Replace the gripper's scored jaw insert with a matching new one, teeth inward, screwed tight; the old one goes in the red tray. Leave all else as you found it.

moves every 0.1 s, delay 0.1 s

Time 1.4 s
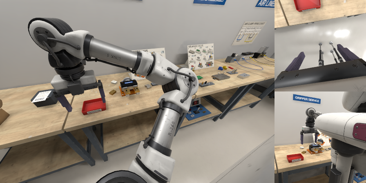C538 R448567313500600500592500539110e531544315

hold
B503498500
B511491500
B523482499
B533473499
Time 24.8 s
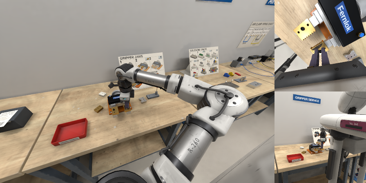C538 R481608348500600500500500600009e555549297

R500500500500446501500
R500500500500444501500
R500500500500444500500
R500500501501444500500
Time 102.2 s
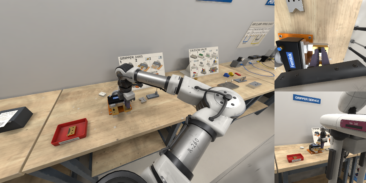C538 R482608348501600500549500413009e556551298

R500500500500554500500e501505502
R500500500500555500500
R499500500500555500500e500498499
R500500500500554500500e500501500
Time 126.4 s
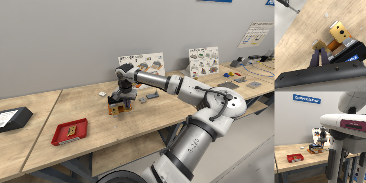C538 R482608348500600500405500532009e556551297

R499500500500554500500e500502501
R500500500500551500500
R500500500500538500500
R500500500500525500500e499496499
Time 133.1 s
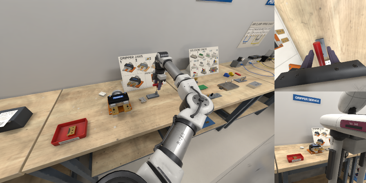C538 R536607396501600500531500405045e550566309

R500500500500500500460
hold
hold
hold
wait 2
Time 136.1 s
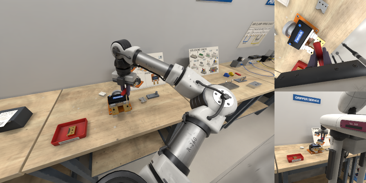C538 R481583348501600500593499463017e553551301

R501503501
R501507501
R500509501
R500509501500502500500
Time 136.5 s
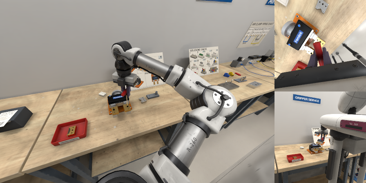C538 R482585348501600500593500463017e553552301

R500505500500510500500
R500502500500518500500
R500502500500523500500e501489493
R500502500500525500500
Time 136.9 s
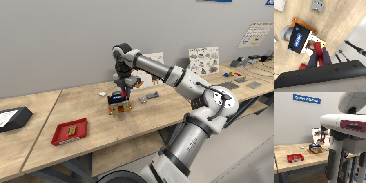C538 R482587349500600500588500452017e554552300

R500502500500525500500
R501502500500524500500
R501502500500519500500
R500502500500514500500
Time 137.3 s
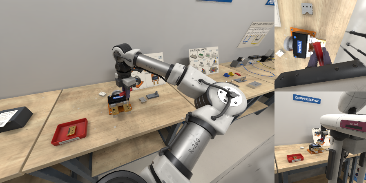C538 R482587349500600501564500423017e554547298

R500502500499511500500
R500502500499510500500
R500502500500510500500
R500502500500510500500
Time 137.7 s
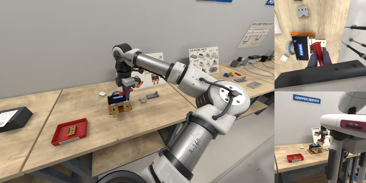C538 R482587349500600500554500416017e553546297

R500502500500510500500
R500502500500510500500
R500502500500510500500
R500502500499510500500
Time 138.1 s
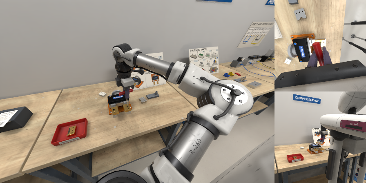C538 R482587349500600501544501410018e553544296

R501502500499510500500
R501502500500510500500e501504502
R500502500500510500500e502508504
R500502501500511500500
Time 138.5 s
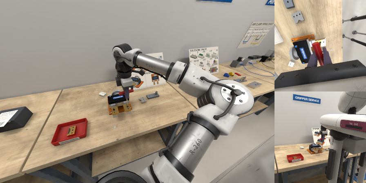C538 R482587348500600500534500406018e553544296

R500502501500511500500e500502501
R500501500500511500500
R500501500500510500500
R501501500499510500500
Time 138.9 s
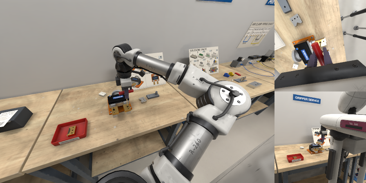C538 R482587348500600501522500402019e554545297

R501501500500511500500
R500501500500511500500
R500500500500497500500
hold
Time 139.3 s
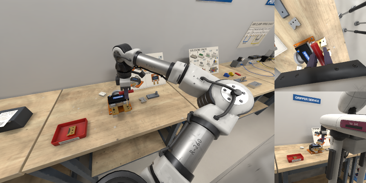C538 R482587348500600500512500401020e553544296

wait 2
R500500500500502500500
R500500500500501500500
R500500500500497500500
R500500500500493500500
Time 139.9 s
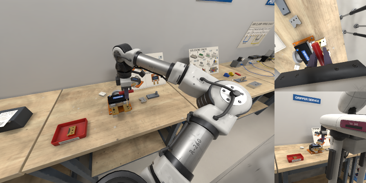C538 R482587348500600500519500402019e554545296

R500500500500491500500
R500500500500492500500
hold
R500500500500498500500
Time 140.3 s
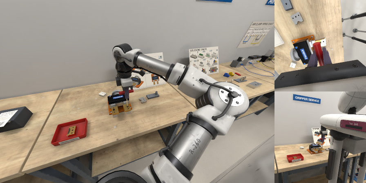C538 R482587348500600500531500405017e554547297

hold
hold
R500491500
R502482502
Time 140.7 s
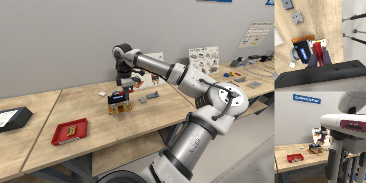C538 R482587348500600500532500405017e554547297

R511476510
R522478520
R533486530
R540495536
